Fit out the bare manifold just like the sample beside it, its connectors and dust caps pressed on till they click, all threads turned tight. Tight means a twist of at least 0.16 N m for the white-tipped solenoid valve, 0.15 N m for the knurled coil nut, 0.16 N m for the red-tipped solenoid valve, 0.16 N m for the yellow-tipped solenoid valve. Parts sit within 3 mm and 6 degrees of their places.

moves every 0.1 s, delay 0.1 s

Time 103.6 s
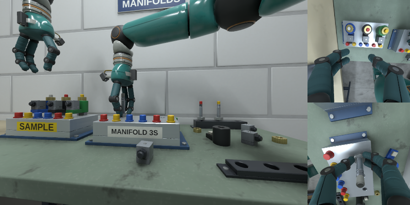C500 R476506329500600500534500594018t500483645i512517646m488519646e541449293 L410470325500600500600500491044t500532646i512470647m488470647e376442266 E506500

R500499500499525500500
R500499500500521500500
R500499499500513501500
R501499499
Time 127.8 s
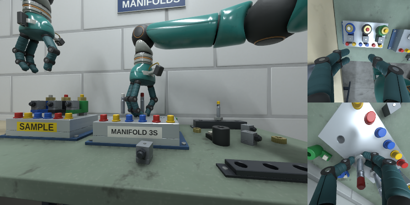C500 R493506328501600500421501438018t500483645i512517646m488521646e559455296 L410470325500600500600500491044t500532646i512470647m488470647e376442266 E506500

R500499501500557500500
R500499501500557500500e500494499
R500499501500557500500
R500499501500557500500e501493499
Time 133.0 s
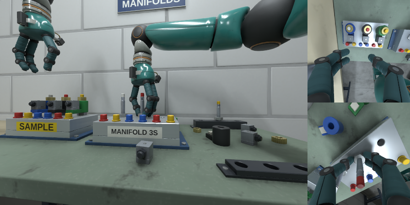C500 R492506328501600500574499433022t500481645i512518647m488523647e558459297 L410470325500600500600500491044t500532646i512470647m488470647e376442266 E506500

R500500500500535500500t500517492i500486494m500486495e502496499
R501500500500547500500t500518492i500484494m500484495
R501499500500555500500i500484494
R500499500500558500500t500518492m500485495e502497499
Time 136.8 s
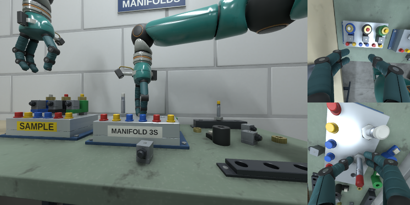C500 R492506327500600500477500597029t500477645i512521647m488526646e559450295 L410470325500600500600500491044t500532646i512470647m488470647e376442266 E506500

Ri500503500
R500499499i500499500
R500492499
R502484501501499500500
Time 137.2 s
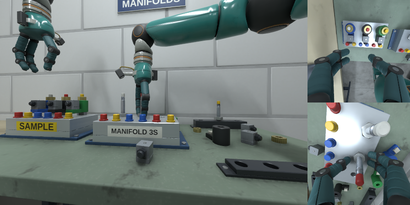C500 R493505327501600499477501597039t500472645i512528646m488528646e559450295 L410470325500600500600500491044t500532646i512470647m488470647e376442266 E506500

R510479504501493501500
R522479507500484500500
R539484512500474500500
R551489516500466500500e538500495
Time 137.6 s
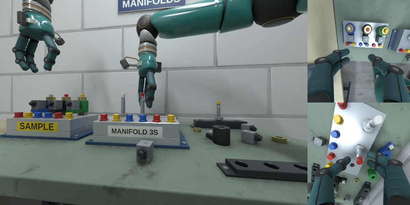C500 R500496330500600500460500592038t500472645i512528646m488528646e567447294 L410470325500600500600500491044t500532646i512470647m488470647e376442266 E506500

R557492518500463500500e539499493
R557492518500462500500
R557493518500461500500
R557493518501460499500
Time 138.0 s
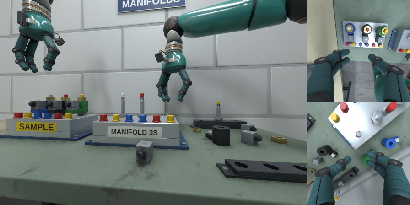C500 R521493336500600500422500563038t500472645i512528646m488528646e579447292 L410470325500600500600500491044t500532646i512470647m488470647e376442266 E506500

R558492519501460499500
R558492519501461500500e523499490
R557493519500461500500
R554494518501462499500
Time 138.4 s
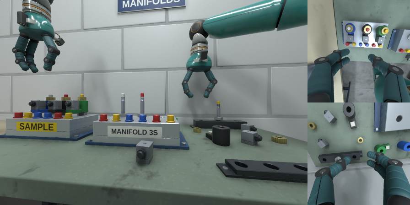C500 R550489345499600500400499501038t500472645i512528646m488528646e593449287 L410470325500600500600500491044t500532646i512470647m488470647e376442266 E506500

R545504515501469499500
R533517511501477499500
R518531507500486500500
R507539503
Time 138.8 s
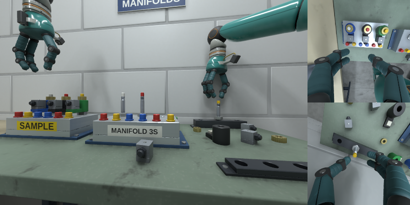C500 R567492351500600500407500463038t500472645i512528646m488528646e597451285 L410469325500600500600500491044t500532646i512470647m488470647e376442266 E506500

R501533501e507512498
R499521500501500499500
R499510500
R500505500500500500500
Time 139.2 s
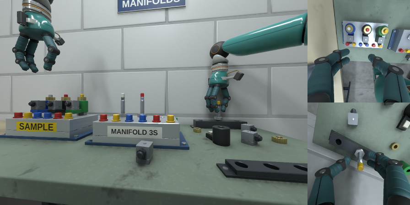C500 R568505351500600500409500458038t500472645i512528646m488528646e600457285 L410470325500600500600500491044t500532646i512470647m488470647e376442266 E506500

hold
hold
hold
R500505499
R500511499500499500500t500503500i500497500m500497500
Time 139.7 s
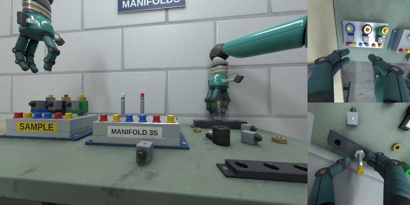C500 R568507351500600500409500458038t500472645i512528646m488528646e600458285 L410470325500600500600500491044t500532646i512470647m488470647e376442266 E506500

R501514499t500504500i500496500m500496500
R500513500
R500508500t500504500i500496500m500496500
Rt500504500i500496500m500496500
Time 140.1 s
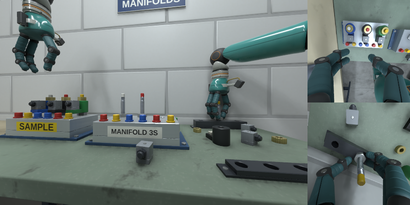C500 R569512351500600500409500458032t500475645i512524646m488524646e601460285 L410470325500600500600500491044t500532646i512470647m488470647e376442266 E506500

Rt500504500i500496500m500496500
Rt500504500i500496500m500496500
Rt500504500i500496500m500496500
Rt500499500i500496500m500501500
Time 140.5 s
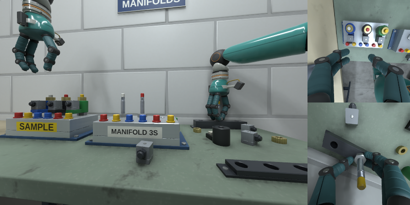C500 R569513351500600500409500458023t500480645i512520646m488520646e601461285 L410470325500600500600500491044t500532646i512470647m488470647e376442266 E506500

Rt500502499i500499499m500498499
R500499500t500507497i500496498m500495498
R500496500t500511496i500495498m500493498
R500491500t500508498m500495499
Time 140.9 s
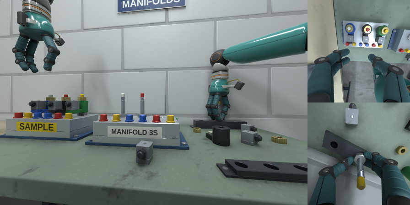C500 R569513351500600500409500458022t500480645i512519646m488520646e601461285 L410470325500600500600500491044t500532646i512470647m488470647e376442266 E506500

R500484500m500494499
R500480500
R499483500t500508497i500494498m500493498
R499488500t500510496i500493498m500492497
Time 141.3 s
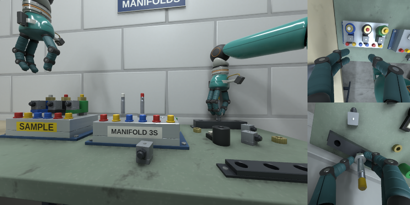C500 R569506351500600500409500458021t500481645i512519646m488520646e600458285 L410470325500600500600500491044t500532646i512470647m488470647e376442266 E506500

R500494500i500492498
Rt500511496m500491497
hold
hold
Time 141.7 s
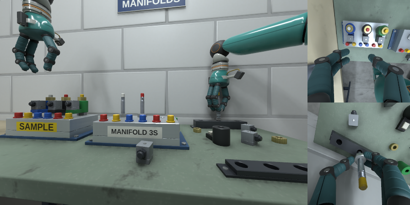C500 R569504351500600500409500458020t500481645i512519646m488519646e600457285 L410470325500600500600500491044t500532646i512470647m488470647e376442266 E506500

R494498498500494500500
R486496494500486500500
R473493489500475500500
R461491485500464500500e491494504
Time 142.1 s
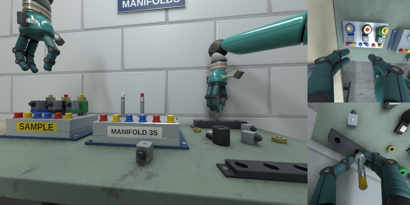C500 R564503349500600500417500445020t500481645i512519646m488519646e599457285 L410470325500600500600500491044t500532646i512470647m488470647e376442266 E506500

R452489481500456500500e487491505
R448488479500451500500
R447488478500449500500
R447489477500449500500
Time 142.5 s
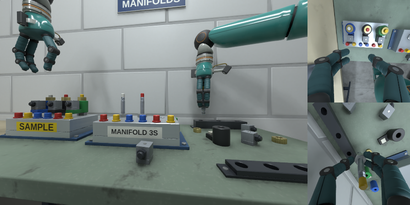C500 R543498341500600500471500404020t500481645i512519646m488519646e591454289 L410470325500600500600500491044t500532646i512470647m488470647e376442266 E506500

R446488478500450500500e473494510
R447488478500450500500e469492509
R451489479500453500500e469494508
R457491482500459501500e473497506
